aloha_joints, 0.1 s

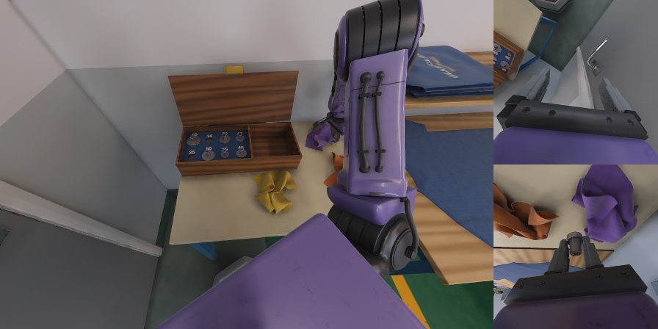R joints 140 15 -47 103 7 -28 62, 356 -650 101, -6 -40 -91, 99 -14 0, 29. L joints 157 -14 -45 65 77 -135 18, 471 350 491, 0 0 -100, 0 100 0, 94. Torso joints 699. Base. Head -31 54. Camera 113 -39 615, 50 -30 -81, -52 -85 0
[2.749, -0.252, -0.786, 1.132, 1.351, -2.360, 0.316, 1.00, 2.442, 0.263, -0.818, 1.795, 0.130, -0.493, 1.080, 0.30, 0.699, 0.000, 0.000, 0.000, -0.548, 0.948]

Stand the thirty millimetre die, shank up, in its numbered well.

[2.748, -0.251, -0.786, 1.133, 1.350, -2.359, 0.314, 1.00, 2.496, 0.212, -0.805, 1.851, 0.113, -0.489, 1.047, 0.01, 0.699, 0.000, 0.000, 0.000, -0.547, 0.948]
